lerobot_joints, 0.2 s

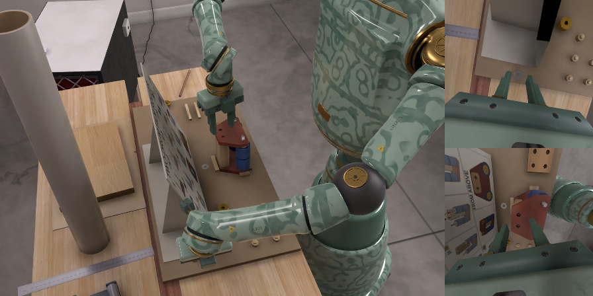R joints 84 26 -95 105 -131 99 -52, 406 -74 159, 0 1 -100, -98 -19 0, 44. L joints 69 30 -84 51 122 -80 -58, 558 225 57, -4 -35 -93, -100 9 0, 32. Torso joints 442. Base. Camera 679 791 959, -21 -68 -70, -94 33 -3
{"right_j1.pos": 83.5, "right_j2.pos": 26.0, "right_j3.pos": -95.3, "right_j4.pos": 104.9, "right_j5.pos": -130.9, "right_j6.pos": 99.2, "right_j7.pos": -51.7, "right_grip.pos": 40, "left_j1.pos": 69.1, "left_j2.pos": 29.8, "left_j3.pos": -83.9, "left_j4.pos": 50.5, "left_j5.pos": 122.1, "left_j6.pos": -80.4, "left_j7.pos": -58.2, "left_grip.pos": 29, "t1.pos": 442.3, "forward.pos": 0.0, "left.pos": 0.0, "turn_left.pos": 0.0}

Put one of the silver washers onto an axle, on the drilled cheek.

{"right_j1.pos": 85.1, "right_j2.pos": 25.9, "right_j3.pos": -96.0, "right_j4.pos": 101.9, "right_j5.pos": -127.8, "right_j6.pos": 97.5, "right_j7.pos": -63.6, "right_grip.pos": 32, "left_j1.pos": 69.2, "left_j2.pos": 29.9, "left_j3.pos": -83.9, "left_j4.pos": 50.7, "left_j5.pos": 122.1, "left_j6.pos": -80.4, "left_j7.pos": -58.0, "left_grip.pos": 29, "t1.pos": 441.6, "forward.pos": 0.0, "left.pos": 0.1, "turn_left.pos": 0.0}
